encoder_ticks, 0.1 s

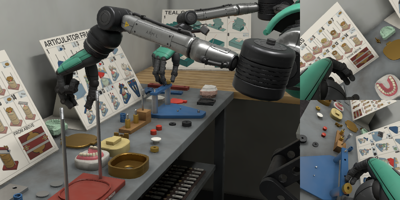R joints 113 57 -105 104 109 -50 -24, 526 -142 100, 1 -2 -100, 44 90 -1, 29, tips 14 24 124, 23 69 125, 7 69 125, -10 40 66, -22 39 60. L joints 85 87 -62 102 82 -67 16, 526 440 175, 0 0 -100, -100 1 0, 28, tips 15 -26 124, 23 -69 125, 6 -68 125, -10 -40 66, -21 -39 59. Torso joints 199. Base. Camera -33 1378 479, 37 -89 -27, -93 -38 -1
3337,2698,852,3231,3283,1482,1777,29,14,24,124,23,69,125,7,69,125,-10,40,66,-22,39,60,3016,3039,1344,3213,2983,1289,2228,28,15,-26,124,23,-69,125,6,-68,125,-10,-40,66,-21,-39,59,199,0,0,2048

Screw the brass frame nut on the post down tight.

3239,2627,960,3079,3442,1304,1392,29,14,25,124,23,68,125,7,69,125,-10,40,66,-21,39,60,3014,3038,1342,3211,2983,1291,2227,28,15,-26,124,23,-69,125,6,-68,125,-10,-40,65,-21,-39,59,200,0,0,2048
